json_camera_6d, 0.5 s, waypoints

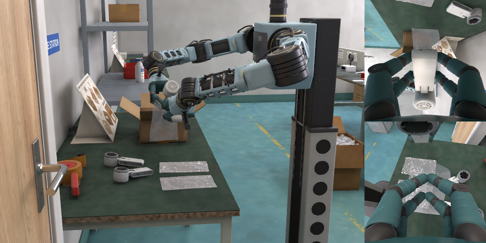R -71 -67 1630, 22 80 -56, -96 7 -26, 0, tips 19 -3 130, 19 10 131, -19 6 132, -19 -7 133. L -23 -28 1498, -23 28 93, -96 8 -26, 30, tips 19 22 130, 19 -24 131, -19 -24 131, -19 22 130. Base. Camera 1328, -1 -97 -25
{"right": {"position": [-0.071, -0.067, 1.630], "rotation": [0.171, -0.591, -0.788, -0.961, 0.075, -0.265], "gripper": 0.000, "thumb": [0.019, -0.003, 0.130], "index": [0.019, 0.010, 0.131], "middle": [-0.019, 0.006, 0.132], "ring": [-0.019, -0.007, 0.133]}, "left": {"position": [-0.023, -0.028, 1.498], "rotation": [0.144, 0.956, -0.255, -0.962, 0.075, -0.262], "gripper": 0.030, "thumb": [0.019, 0.022, 0.130], "index": [0.019, -0.024, 0.131], "middle": [-0.019, -0.024, 0.131], "ring": [-0.019, 0.022, 0.130]}, "base": [0.000, 0.000, 0.000]}

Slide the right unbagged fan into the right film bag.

{"right": {"position": [-0.070, -0.067, 1.630], "rotation": [0.172, -0.591, -0.788, -0.961, 0.075, -0.265], "gripper": 0.000, "thumb": [0.019, 0.010, 0.124], "index": [0.019, -0.012, 0.120], "middle": [-0.019, -0.016, 0.120], "ring": [-0.019, 0.017, 0.119]}, "left": {"position": [-0.023, -0.029, 1.498], "rotation": [0.143, 0.956, -0.255, -0.962, 0.074, -0.262], "gripper": 0.015, "thumb": [0.019, -0.008, 0.117], "index": [0.020, 0.023, 0.098], "middle": [-0.019, 0.023, 0.101], "ring": [-0.018, -0.022, 0.101]}, "base": [0.000, 0.000, 0.000]}
